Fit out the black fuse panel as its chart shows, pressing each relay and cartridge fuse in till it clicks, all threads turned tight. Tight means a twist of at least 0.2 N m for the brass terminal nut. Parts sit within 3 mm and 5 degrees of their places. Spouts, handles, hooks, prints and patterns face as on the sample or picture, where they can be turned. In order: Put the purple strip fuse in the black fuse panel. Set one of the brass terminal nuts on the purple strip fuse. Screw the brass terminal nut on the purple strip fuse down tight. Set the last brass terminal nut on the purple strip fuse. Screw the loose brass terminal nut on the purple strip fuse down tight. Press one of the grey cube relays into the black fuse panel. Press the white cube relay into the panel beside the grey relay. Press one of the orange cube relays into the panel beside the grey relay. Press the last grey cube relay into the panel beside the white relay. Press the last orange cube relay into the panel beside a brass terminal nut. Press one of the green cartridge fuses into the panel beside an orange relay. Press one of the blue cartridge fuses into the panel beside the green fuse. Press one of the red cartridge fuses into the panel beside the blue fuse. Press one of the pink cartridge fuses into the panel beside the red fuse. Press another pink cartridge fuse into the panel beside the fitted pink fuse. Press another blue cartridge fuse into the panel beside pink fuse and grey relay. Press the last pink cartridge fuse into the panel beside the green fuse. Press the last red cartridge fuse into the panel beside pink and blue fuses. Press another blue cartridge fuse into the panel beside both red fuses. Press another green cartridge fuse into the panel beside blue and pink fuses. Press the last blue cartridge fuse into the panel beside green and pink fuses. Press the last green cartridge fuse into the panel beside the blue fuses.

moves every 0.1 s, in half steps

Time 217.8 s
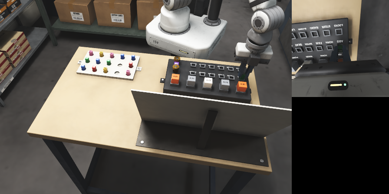C550 R592652401500600500598500481012e559531463

R500530500
R500536500
R500530500
R500528500
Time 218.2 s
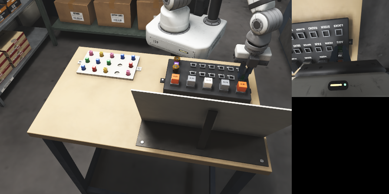C550 R592653401500600499598500480012e559532462

hold
hold
R500514500
R500500500
R500496500
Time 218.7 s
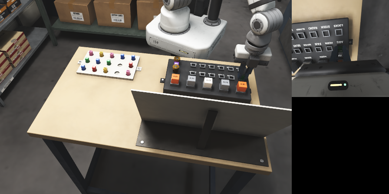C550 R592653401500600500598500481012e559532463

R500496500500500500511
hold
hold
hold
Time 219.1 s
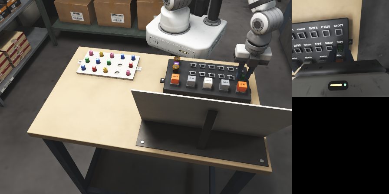C550 R592653401500600500598500480023e559532463

R499496502
R495472503
R487448507500500500503
R458444517
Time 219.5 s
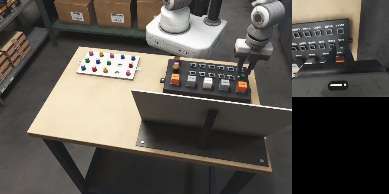C550 R590646402500600500598500481026e557530466

R425460532
R401482543
R393498547
R391508548
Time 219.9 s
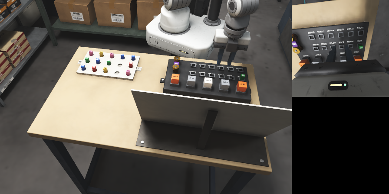C550 R571643410500600499598500481026e547524477

R390510547
R390510547
R390510547
R390510547
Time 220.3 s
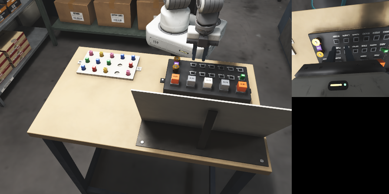C550 R549645419501600499598499481026e540522486

R390508547502498501500
R390508547
R390510547
R390510547
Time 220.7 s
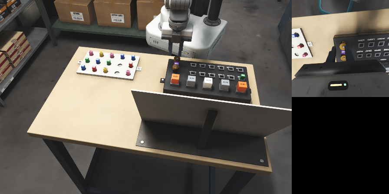C550 R527647429501600500598499481026e536521493

R390510547
R390508547
R388510546
R388510546
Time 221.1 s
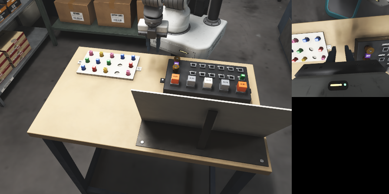C550 R505648438501600500598499481026e533520496

R389514544
R403528540
R422542532
R452548518
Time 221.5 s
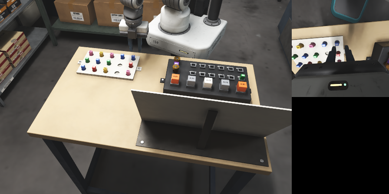C550 R487655446501600500598499481026e526522491

R477544507
R493528502
hold
hold
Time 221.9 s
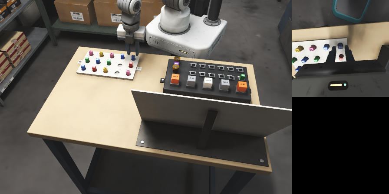C550 R486659447500600500598500481026e520523486

hold
hold
R498508499
R498518499500500500497
R500524500
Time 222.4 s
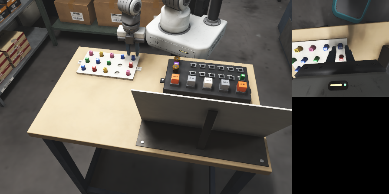C550 R485661446500600500598500481026e519524485

R500522500
R500516500
hold
R500504500
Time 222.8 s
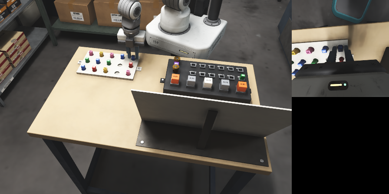C550 R485664446500600500598500481023e517525482

hold
R500500500500500500476
hold
hold
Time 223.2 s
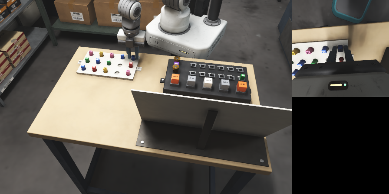C550 R485664446500600500598500481019e517525482

hold
hold
hold
R502484501
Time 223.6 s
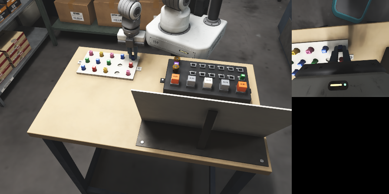C550 R485664446500600500598500481012e517525482

R503458500
R517432495
R538418485
R564424472
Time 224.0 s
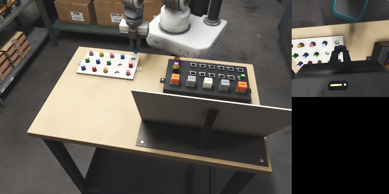C550 R490651444499600500598501481012e526521491

R585446461500500500500
R598472456
R605486453
R606492452
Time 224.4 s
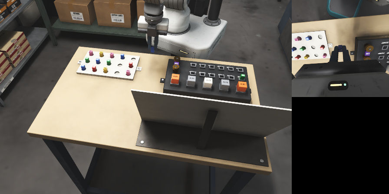C550 R510645436499600500598501481012e534520498

R606492452
R606492452
R607492450
R607492450
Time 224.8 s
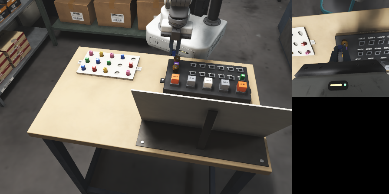C550 R531643426499600500598501481012e536520495

R607492450
R607492450
R607492450
R607492450
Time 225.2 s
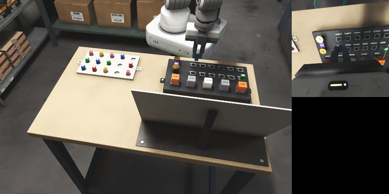C550 R552641416499600500598501481012e539521488

R607492450
R607496450
R607500450
R598514456
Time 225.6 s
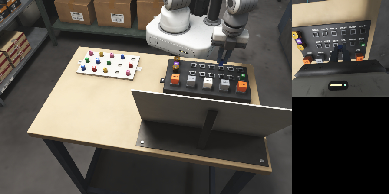C550 R573640407499600500598501481012e546524478

R580534465
R554550474
R527550486
R508536493
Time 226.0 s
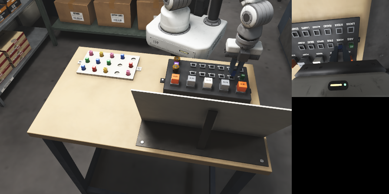C550 R583649402499600500598501481012e553528468

R500518500
hold
hold
hold
R500506500
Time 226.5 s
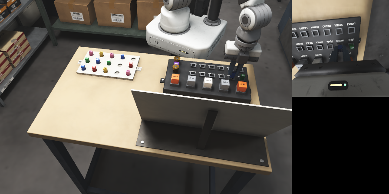C550 R583650402500600500598500481012e554529466

R500512500
R500518500
R500522500
R500530500
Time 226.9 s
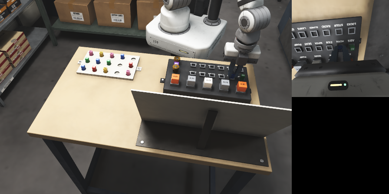C550 R583652402500600500598500481012e555530465

R500534500
R500530500
hold
hold
R500512500
